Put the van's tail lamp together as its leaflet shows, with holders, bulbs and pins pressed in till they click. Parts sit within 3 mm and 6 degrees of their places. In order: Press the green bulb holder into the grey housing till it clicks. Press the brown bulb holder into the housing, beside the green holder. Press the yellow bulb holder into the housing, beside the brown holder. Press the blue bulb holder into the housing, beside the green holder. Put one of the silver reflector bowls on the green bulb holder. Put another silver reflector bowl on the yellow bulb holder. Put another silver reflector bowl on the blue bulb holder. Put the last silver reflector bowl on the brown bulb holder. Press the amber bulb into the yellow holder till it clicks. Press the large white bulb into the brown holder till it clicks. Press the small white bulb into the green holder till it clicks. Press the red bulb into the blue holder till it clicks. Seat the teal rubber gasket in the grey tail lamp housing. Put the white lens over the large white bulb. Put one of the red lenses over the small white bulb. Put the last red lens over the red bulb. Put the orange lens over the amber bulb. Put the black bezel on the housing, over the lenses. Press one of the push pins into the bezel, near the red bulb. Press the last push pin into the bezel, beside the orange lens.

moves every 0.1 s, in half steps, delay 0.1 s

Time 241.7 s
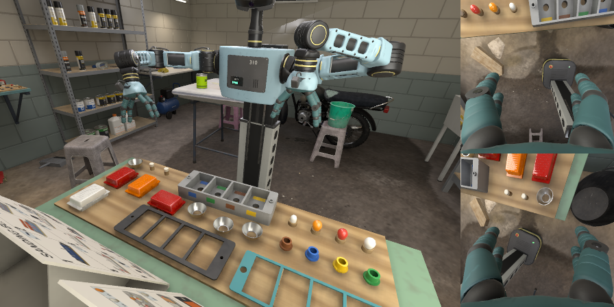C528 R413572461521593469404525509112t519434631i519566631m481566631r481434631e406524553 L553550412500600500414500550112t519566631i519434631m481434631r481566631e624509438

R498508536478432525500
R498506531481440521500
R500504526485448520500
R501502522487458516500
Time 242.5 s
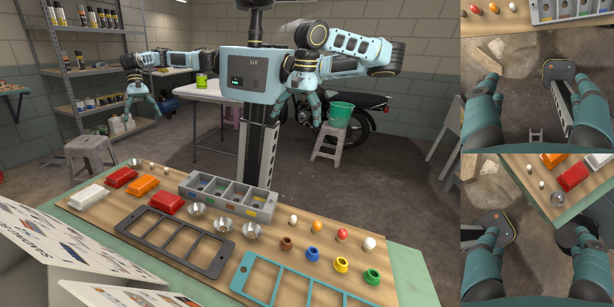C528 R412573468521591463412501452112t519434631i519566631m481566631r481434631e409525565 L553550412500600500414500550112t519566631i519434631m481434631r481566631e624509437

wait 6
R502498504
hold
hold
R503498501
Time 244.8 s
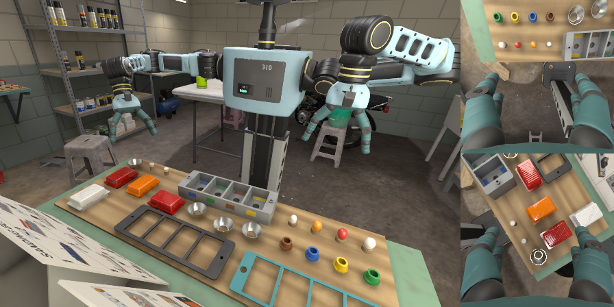C528 R422574419524591465417500445112t519434631i519566631m481566631r481434631e413525516 L567550371500600500411500545112t519566631i519434631m481434631r481566631e636509402

B523518506
B512509504
hold
hold
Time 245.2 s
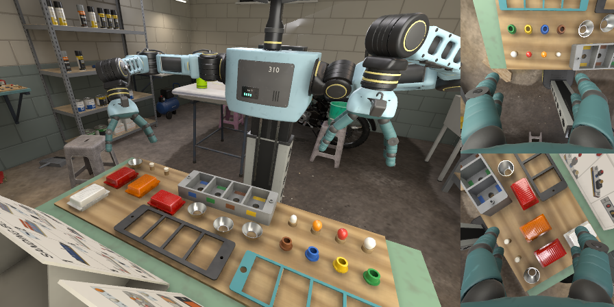C528 R427573403524591465418500443112t519434631i519566631m481566631r481434631e415525500 L573550358500600501410499543112t519566631i519434631m481434631r481566631e641509391

hold
hold
hold
hold
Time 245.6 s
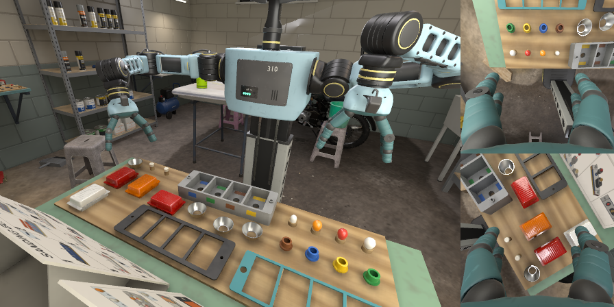C528 R426573404524590465418500443112t519434631i519566631m481566631r481434631e415525500 L572550360500600500410500543112t519566631i519434631m481434631r481566631e640509391

hold
hold
hold
hold
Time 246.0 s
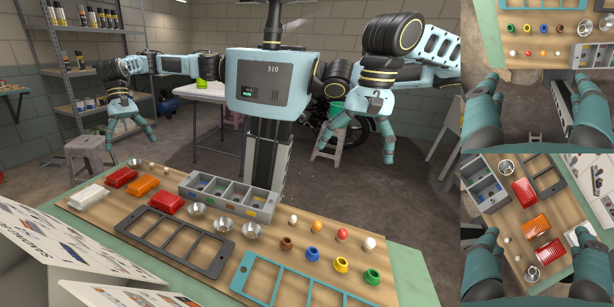C528 R426573404524591465418500443112t519434631i519566631m481566631r481434631e415525500 L572550360500600500410500543112t519566631i519434631m481434631r481566631e640509391

hold
E499503
E491519
E480541
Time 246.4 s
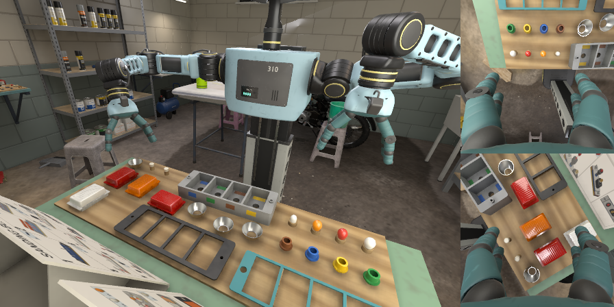C528 R426573404524591465418500443112t519434631i519566631m481566631r481434631e415525500 L572550359500600500410500543112t519566631i519434631m481434631r481566631e640509391

E472557
E474553
hold
hold
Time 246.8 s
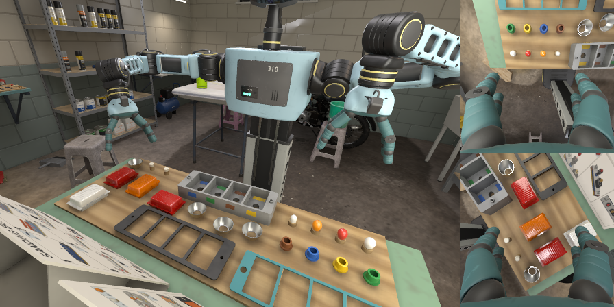C528 R426573404524591465418500443112t519434631i519566631m481566631r481434631e415525500 L572550359500600500410500543112t519566631i519434631m481434631r481566631e640509391

hold
hold
hold
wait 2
R512510492508516503500t500511500i500490500m500490500r500510500 L505516487494510507500t500489500i500511500m500511500r500489500
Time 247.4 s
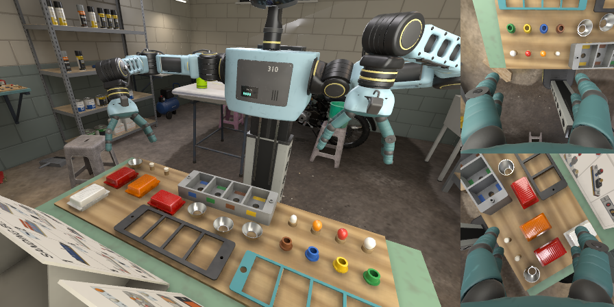C528 R426573404524591465418500443112t519434631i519566631m481566631r481434631e415525500 L572550359500600500410500543112t519566631i519434631m481434631r481566631e640509391

R524524480518534505500t500512500i500488500m500488500r500512500 L510534471488520512500t500488500i500512500m500512500r500488500
R535536470527548505500t500511500i500489500m500489500r500511500 L516556450482532522500t500489500i500511500m500511500r500489500
R538540464529556506500t500511499i500490499m500490499r500510499 L520572435475542527500t500489500i500511500m500511500r500489500
R539540461532558507500t500511500i500489500m500489500r500511500 L522582425471548532500t500489500i500511500m500511500r500489500
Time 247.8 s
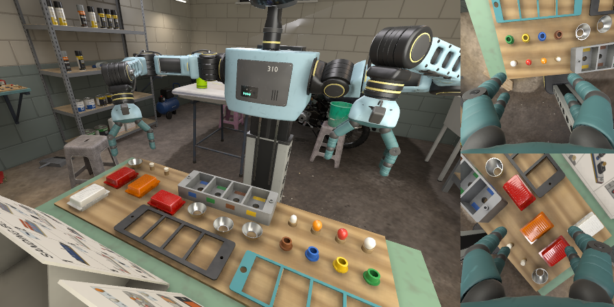C528 R430578401517594471409504460091t519447631i519554632m481554632r481446632e414525495 L573556354492599495416496554091t519553631i519446631m481446631r481554631e643514393

R540540463532560507500t500511500i500489500m500489500r500511500 L523586423469550532500t500489500i500511500m500511500r500489500
R540542463530560508500t500512500i500488500m500488500r500512500 L523588423469550532500t500489500i500511500m500511500r500489500
R536542465530560508500t500505500i500489500m500489500r500511500 L523588423467550533500t500489500i500511500m500511500r500489500e520538537
R534540468528556509500t500505500i500496500m500496500r500504500 L523588423468550535500t500489500i500511500m500511500r500489500e514520524
